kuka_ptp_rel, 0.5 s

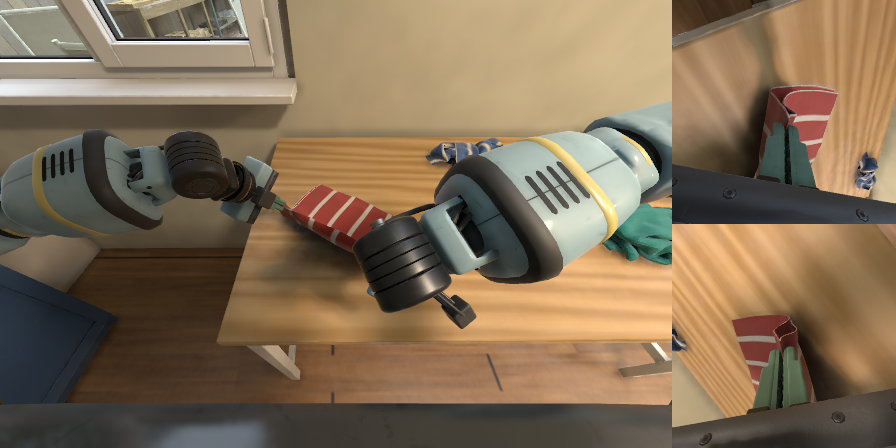R joints 135 21 -107 133 71 -98 53, 417 -118 888, 47 -28 -83, -71 44 -55, 2. L joints 114 45 -85 113 64 -64 -51, 573 131 888, 47 -31 -83, 70 -44 56, 2. Torso joints 352. Base. Head 0 50. Camera 210 0 1248, 64 0 -77, 0 -100 0

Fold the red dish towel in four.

R: PTP_REL {A1 -2.46, A2 -6.59, A3 -3.31, A4 1.09, A5 -1.77, A6 -0.67, A7 8.54}
R: GRIP(0.0)
L: PTP_REL {A1 -3.78, A2 4.92, A3 -1.30, A4 6.09, A5 -5.30, A6 2.45, A7 2.78}
L: GRIP(0.0)
